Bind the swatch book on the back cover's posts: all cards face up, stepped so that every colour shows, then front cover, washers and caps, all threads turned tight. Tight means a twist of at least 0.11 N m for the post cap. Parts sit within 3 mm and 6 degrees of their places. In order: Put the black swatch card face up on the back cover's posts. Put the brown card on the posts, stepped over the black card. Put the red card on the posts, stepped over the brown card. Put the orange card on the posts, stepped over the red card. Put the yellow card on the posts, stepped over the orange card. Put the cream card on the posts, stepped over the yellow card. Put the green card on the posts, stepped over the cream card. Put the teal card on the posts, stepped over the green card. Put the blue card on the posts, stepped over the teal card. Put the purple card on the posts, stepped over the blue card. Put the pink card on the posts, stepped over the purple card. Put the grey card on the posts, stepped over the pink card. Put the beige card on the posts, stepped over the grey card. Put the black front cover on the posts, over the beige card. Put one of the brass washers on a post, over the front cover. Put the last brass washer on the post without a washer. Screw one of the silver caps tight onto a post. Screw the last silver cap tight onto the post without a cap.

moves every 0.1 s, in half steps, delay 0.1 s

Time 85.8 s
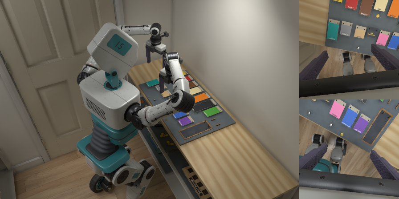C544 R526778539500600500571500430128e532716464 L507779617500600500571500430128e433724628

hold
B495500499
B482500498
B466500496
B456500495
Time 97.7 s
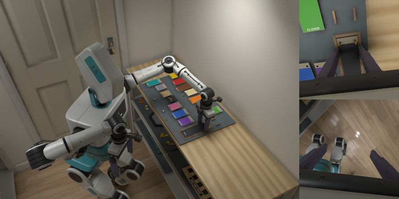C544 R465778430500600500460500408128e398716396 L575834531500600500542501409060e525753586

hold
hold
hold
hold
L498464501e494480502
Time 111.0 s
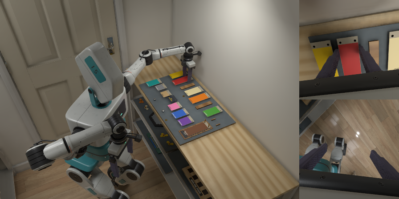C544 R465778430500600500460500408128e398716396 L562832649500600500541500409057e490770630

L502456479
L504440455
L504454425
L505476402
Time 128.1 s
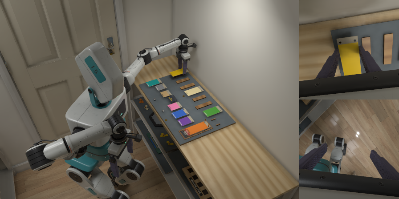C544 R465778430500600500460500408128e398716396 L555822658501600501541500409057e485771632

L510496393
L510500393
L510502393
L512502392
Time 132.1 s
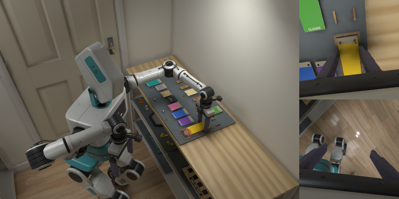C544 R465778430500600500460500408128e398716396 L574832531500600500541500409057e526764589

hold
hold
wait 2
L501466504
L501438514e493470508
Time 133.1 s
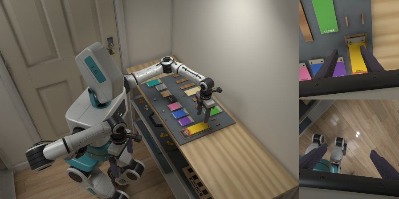C544 R465778430500600500460500408128e398716396 L575822545500600500541500409065e521761599

L503500605
L503500605
L503500605e464506546
L503500605e464502542
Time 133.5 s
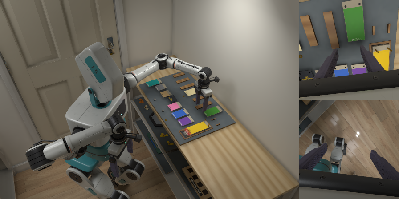C544 R465778430500600500460500408128e398716396 L575822568500600499541499409065e513763611

L501500606
L503500605
L503500605
L502502603
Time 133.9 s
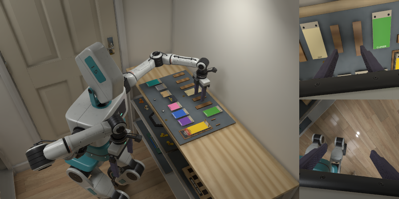C544 R465778430500600500460500408128e398716396 L576822588500600499541500409065e507764617

L502508600
L503518595
L502528573
L500532547
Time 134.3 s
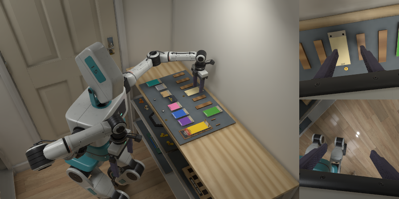C544 R465778430500600500460500408128e398716396 L576824610500600499541500409065e503766621

L502520523
L500506507
hold
L500500500
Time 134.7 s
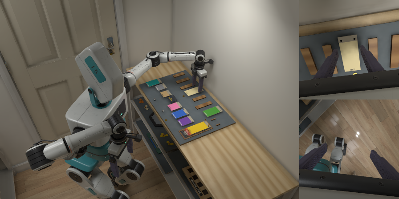C544 R465778430500600500460500408128e398716396 L576828617500600500541500409065e502767622

L500502500
L500514500
L502524499
L500524500
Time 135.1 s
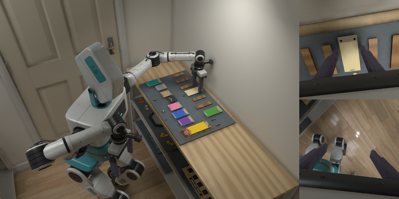C544 R465778430500600500460500408128e398716396 L576829617500600500541500409065e502768622

L500518500
hold
hold
L500500500500500500495
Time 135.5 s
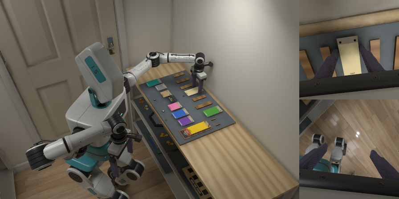C544 R465778430500600500460500408128e398716396 L576833617500600500541500409065e502768622

hold
L500500500500500500495
L500500500500500500495
hold
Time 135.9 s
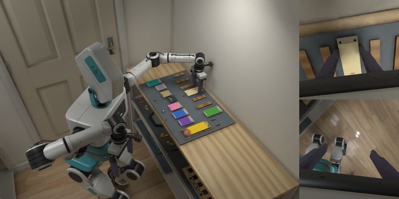C544 R465778430500600500460500408128e398716396 L576833617500600500541500409057e502768622

L500500500500500500495
hold
L500500500500500500495
L500498500500500500504
L500492500
L500480497
L499458481
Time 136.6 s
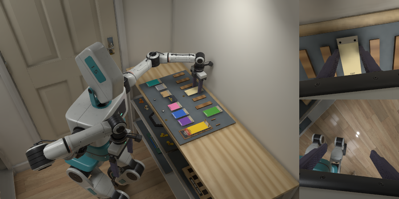C544 R465778430500600500460500408128e398716396 L576832617500600500541500409057e502768622

L497442460e505482494
L496454434e507482492
L492476412
L491492400
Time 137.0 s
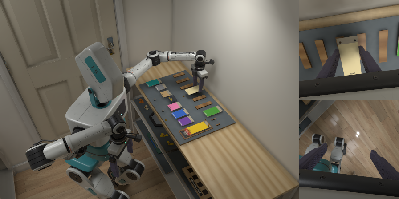C544 R465778430500600500460500408128e398716396 L576822606500600500541500409057e502765621

L491498397
L492500399
L492500399
L491500397e527486470
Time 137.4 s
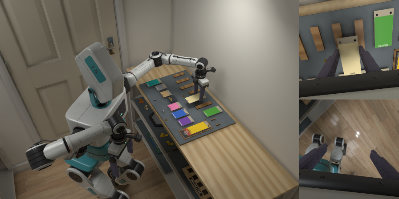C544 R465778430500600500460500408128e398716396 L574821583500600501541501409057e507764617

L491500397
L492498399
L491500400
L492502399
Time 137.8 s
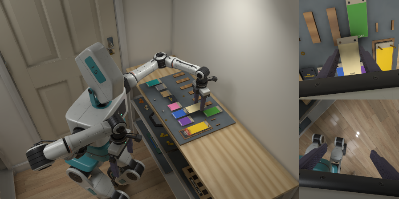C544 R465778430500600500461500408128e398716396 L572821561500600501541501409057e514762610

L492502399
L492502402
L493502406e530490443
L493504423e523490451
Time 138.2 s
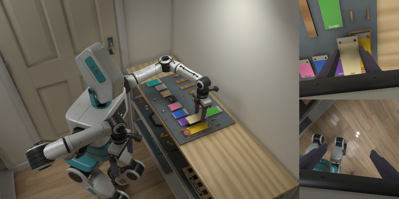C544 R465778430500600500461500408128e398716396 L570822539500600500541500409057e522761598

L496508444e515496464
L499506471
hold
hold
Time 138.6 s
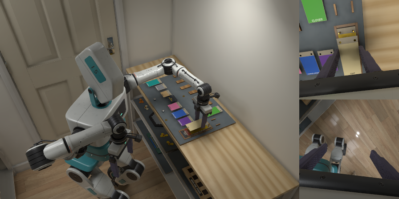C544 R465778429500600500460500408128e398716396 L569823528500600500541500409057e525759589

hold
L500500500
L510500503
L527502513
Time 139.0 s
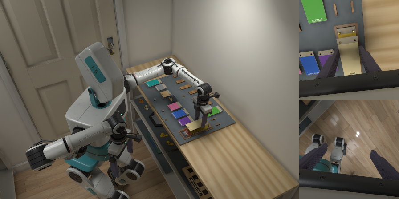C544 R465778430500600500460500408128e398716396 L569823529500600500541500409057e525759589

L531504515
L519504509
L507506502
L501510502
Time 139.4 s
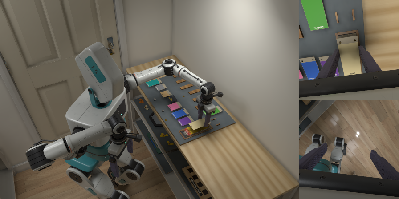C544 R465778430500600500460500408128e398716396 L574824531500600500541500409057e526760588

L500518500
L500526500
L500528500
L500524500
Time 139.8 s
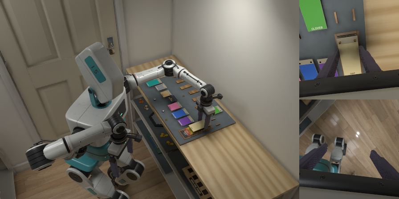C544 R465778430500600500460500408128e398716396 L574828531500600500541500409057e526762588

L500516500500500500510
L500506500500500500508
hold
hold
